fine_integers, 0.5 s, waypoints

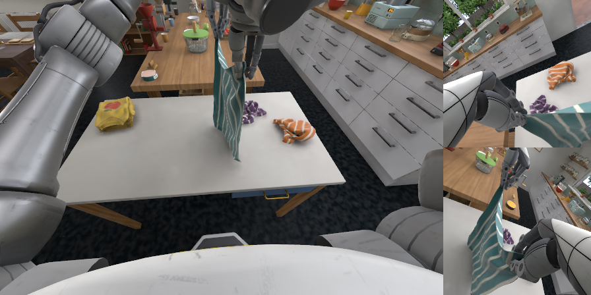R 500 -86 1225, 0 0 -100, 91 -40 0, 0, tips 18 48 132, 26 61 135, 6 58 134, -11 54 131. L 756 -49 1239, 0 0 -100, -34 94 0, 0, tips 17 -44 135, 26 -56 136, 6 -53 136, -12 -51 131. Base. Camera 131 -7 1412, 60 -5 -80, -9 -100 0
49979,-8632,122510,26318,17128,-48,0,1835,4849,13246,2555,6116,13537,581,5789,13424,-1100,5421,13142,75605,-4945,123909,-5469,30900,-15,0,1734,-4406,13548,2562,-5580,13597,626,-5346,13590,-1156,-5131,13146,0,0,0

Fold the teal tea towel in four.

49437,-4519,119116,26324,17141,-45,0,1936,5964,12761,2355,5111,13152,577,5510,13303,-1101,5415,13143,75055,-876,120499,-5453,30935,-16,0,1997,-6550,12693,2192,-4196,13000,581,-4618,13220,-1157,-5194,13143,-2,17,4
